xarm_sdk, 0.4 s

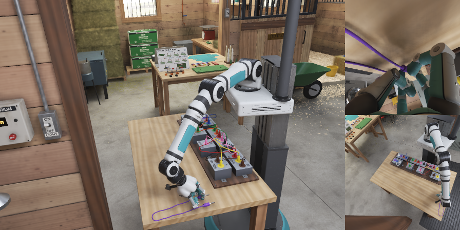R 396 443 8, -52 -16 -84, -80 -25 54, 27, tips 0 28 99, 26 -8 108, 15 12 148, -12 13 147, -26 -8 108. Base. Camera 495 1393 891, 0 -91 -42, -100 2 -5
arm.set_servo_cartesian([395.8, 443.4, 8.0, 147.2, 0.0, -73.0])
arm.set_gripper_position(146)
arm.move_thumb(0.0, 28.1, 99.5)
arm.move_index(25.6, -7.9, 108.5)
arm.move_middle(14.5, 12.1, 147.9)
arm.move_ring(-12.0, 13.0, 146.9)
arm.move_little(-25.8, -8.5, 108.4)
base.move(0.0, 0.0, 0.0)

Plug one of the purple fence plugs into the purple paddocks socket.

arm.set_servo_cartesian([395.9, 443.9, 86.3, 146.8, -3.1, -83.6])
arm.set_gripper_position(68)
arm.move_thumb(0.0, 28.0, 99.5)
arm.move_index(25.6, -8.2, 108.8)
arm.move_middle(8.0, 10.9, 145.9)
arm.move_ring(-1.0, 13.4, 143.7)
arm.move_little(-25.8, -8.4, 108.7)
base.move(-0.1, -0.2, 0.0)
